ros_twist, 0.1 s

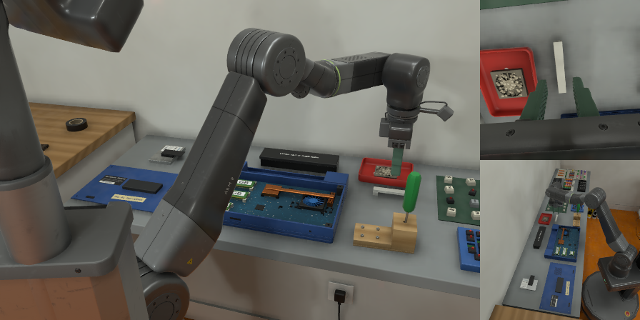R 445 -526 904, 0 0 -100, -94 33 0, 32. Base. Camera -486 -192 1438, 88 3 -47, 0 -100 -5

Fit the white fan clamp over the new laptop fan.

twist: {linear: {x: 0.004, y: -0.001, z: -0.127}, angular: {x: 0.00, y: 0.00, z: 0.00}}
gripper: {position: 0.032}
cmd_vel: {linear: {x: 0.000, y: 0.000}, angular: {z: 0.00}}
